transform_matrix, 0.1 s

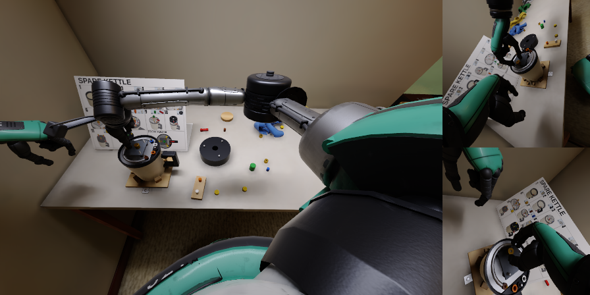R 528 36 183, 0 0 -100, 99 17 0, 22, tips 15 28 124, 23 65 125, 6 65 125, -10 40 66, -21 39 59. L 545 202 197, 1 0 -100, -16 99 0, 22, tips 15 -21 124, 15 -73 125, 6 -43 74, -10 -40 66, -21 -39 60. Base. Head -32 48. Camera 91 -42 567, 52 -35 -77, -53 -85 3
right matrix: -0.169 0.986 -0.004 0.528 0.986 0.169 -0.003 0.036 -0.002 -0.004 -1.000 0.183; gripper: 0.022; thumb: 0.015 0.028 0.124; index: 0.023 0.065 0.125; middle: 0.006 0.065 0.125; ring: -0.010 0.040 0.066; little: -0.021 0.039 0.059
left matrix: -0.987 -0.160 0.006 0.545 -0.160 0.987 0.003 0.202 -0.006 0.002 -1.000 0.197; gripper: 0.022; thumb: 0.015 -0.021 0.124; index: 0.015 -0.073 0.125; middle: 0.006 -0.043 0.074; ring: -0.010 -0.040 0.066; little: -0.021 -0.039 0.060
base: 0.000 0.000 0.000
head: -0.558 0.838

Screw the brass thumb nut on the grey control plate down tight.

right matrix: -0.169 0.986 -0.004 0.528 0.986 0.169 -0.003 0.036 -0.002 -0.004 -1.000 0.180; index: 0.023 0.066 0.125; middle: 0.006 0.066 0.125
left matrix: -0.987 -0.160 0.006 0.545 -0.160 0.987 0.003 0.202 -0.006 0.002 -1.000 0.198; index: 0.015 -0.071 0.126; ring: -0.010 -0.040 0.065; little: -0.022 -0.040 0.059
